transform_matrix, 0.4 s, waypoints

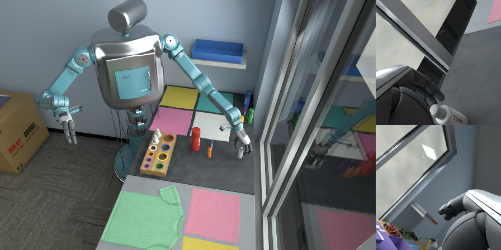R 558 -350 383, 74 7 -67, 66 6 74, 96, tips 15 -12 123, 21 106 124, 4 106 125. L 615 482 62, 0 0 -100, -91 -41 0, 46, tips 15 -16 124, 22 -77 126, 4 -77 125. Base. Camera 1444 -196 1193, -68 28 -68, 36 93 2
right matrix: -0.090 0.665 0.742 0.558 0.996 0.061 0.065 -0.350 -0.002 0.744 -0.668 0.383; gripper: 0.096; thumb: 0.015 -0.012 0.123; index: 0.021 0.106 0.124; middle: 0.004 0.106 0.125
left matrix: 0.406 -0.914 -0.003 0.615 -0.914 -0.406 0.003 0.482 -0.004 0.002 -1.000 0.062; gripper: 0.046; thumb: 0.015 -0.016 0.124; index: 0.022 -0.077 0.126; middle: 0.004 -0.077 0.125
base: 0.000 0.000 0.000

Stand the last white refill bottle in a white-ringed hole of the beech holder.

right matrix: -0.090 0.663 0.743 0.558 0.996 0.063 0.065 -0.350 -0.004 0.746 -0.666 0.383
left matrix: 0.406 -0.914 -0.002 0.615 -0.914 -0.406 0.005 0.482 -0.005 0.000 -1.000 0.057; middle: 0.005 -0.078 0.125
